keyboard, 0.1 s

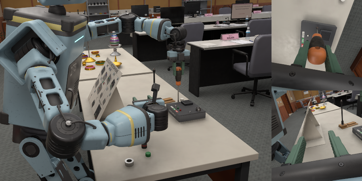R 10 387 1008, -23 5 97, 97 0 23, 50. L 215 393 1398, 1 100 -2, 98 0 22, 32. Base. Camera 608, -1 33 94, 100 4 0

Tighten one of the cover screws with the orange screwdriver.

L> d1 e12 x31
